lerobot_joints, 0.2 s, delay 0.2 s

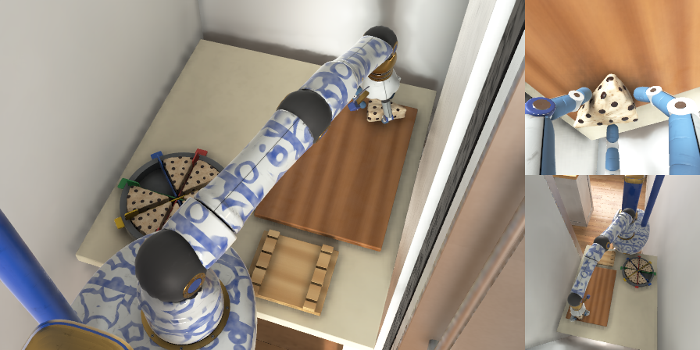R joints 23 76 19 36 -21 57 -44, 733 -219 41, 22 -8 -97, 82 55 14, 63, tips 0 -39 146, 35 20 146, -34 20 146. Torso joints 575. Base. Camera -296 -298 1167, 54 21 -82, 32 -95 -3
{"j1.pos": 23.4, "j2.pos": 75.9, "j3.pos": 18.6, "j4.pos": 35.8, "j5.pos": -21.4, "j6.pos": 57.0, "j7.pos": -44.4, "grip.pos": 45, "thumb_x.pos": 0.0, "thumb_y.pos": -39.4, "thumb_z.pos": 146.3, "index_x.pos": 34.8, "index_y.pos": 20.0, "index_z.pos": 146.5, "middle_x.pos": -34.1, "middle_y.pos": 19.8, "middle_z.pos": 146.3, "t1.pos": 574.6, "forward.pos": 0.0, "left.pos": 0.0, "turn_left.pos": 0.0}

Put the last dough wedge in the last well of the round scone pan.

{"j1.pos": 25.4, "j2.pos": 68.6, "j3.pos": 17.7, "j4.pos": 51.8, "j5.pos": -21.8, "j6.pos": 48.8, "j7.pos": -41.2, "grip.pos": 45, "thumb_x.pos": 0.0, "thumb_y.pos": -39.5, "thumb_z.pos": 146.2, "index_x.pos": 35.1, "index_y.pos": 20.3, "index_z.pos": 146.5, "middle_x.pos": -34.2, "middle_y.pos": 19.7, "middle_z.pos": 146.3, "t1.pos": 574.6, "forward.pos": 0.0, "left.pos": 0.1, "turn_left.pos": 0.0}
